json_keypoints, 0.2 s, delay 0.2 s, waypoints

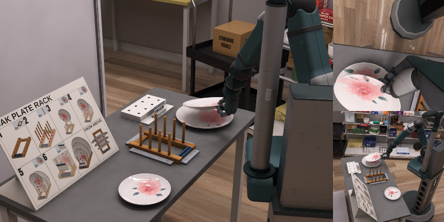R 463 282 118, 76 45 -47, -45 -16 -88, 0, tips 14 39 124, 22 53 126, 6 53 125. Base. Camera -1222 312 939, 89 10 -45, 11 -99 0
{"arm": {"points": [371.4, 228.3, 174.0, 467.2, 283.8, 126.6, 458.3, 280.5, 109.0], "thumb": [14.1, 39.3, 124.4], "index": [21.8, 52.6, 125.7], "middle": [5.9, 53.4, 124.6]}, "base": [0.0, 0.0, 0.000]}

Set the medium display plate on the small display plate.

{"arm": {"points": [368.1, 231.0, 178.0, 464.4, 287.0, 132.0, 455.3, 283.8, 113.7], "thumb": [20.1, 76.8, 102.8], "index": [18.5, 32.8, 115.2], "middle": [4.3, 36.6, 114.2]}, "base": [0.2, 0.0, 0.000]}
